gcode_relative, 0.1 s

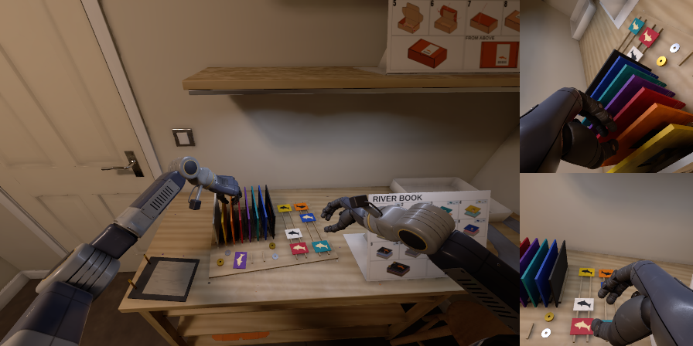R 457 -248 238, 22 46 -86, 95 -30 9, 28, tips 15 25 125, 24 69 126, 6 68 125, -10 40 67, -21 39 60. L 645 46 176, 34 1 -94, -4 100 0, 8, tips 15 -35 124, 23 -58 125, 6 -58 125, -10 -40 66, -22 -39 60. Base. Camera 121 -11 665, 82 -9 -57, -11 -99 0

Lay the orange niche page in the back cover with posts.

T1 G91 G1 X0.0 Y0.0 Z0.0 A0.0 B0.0 C0.0 S28.2
T2 G91 G1 X2.5 Y0.1 Z-6.6 A0.0 B0.0 C0.0 S8.1
T2 M100 (thumb) -0.2 -1.5 0.2
